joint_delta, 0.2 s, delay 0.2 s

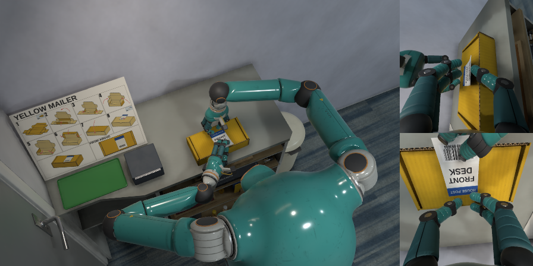R joints 86 27 -64 84 81 -91 -18, 465 27 931, 0 8 -100, -1 100 8, 13, tips 0 -16 146, 12 14 146, -12 14 147. L joints 50 60 -79 141 156 48 -79, 372 25 937, 68 -67 -29, -41 -2 -91, 15, tips 0 17 146, 12 -16 146, -12 -15 147. Torso joints 481. Base. Camera -247 338 2332, 45 -16 -88, -39 -92 -4

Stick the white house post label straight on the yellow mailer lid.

R503507506519507490513501t500499500i500500500m500501500 L508504505483507481509501t500500500i500501500m500499500 B500500500
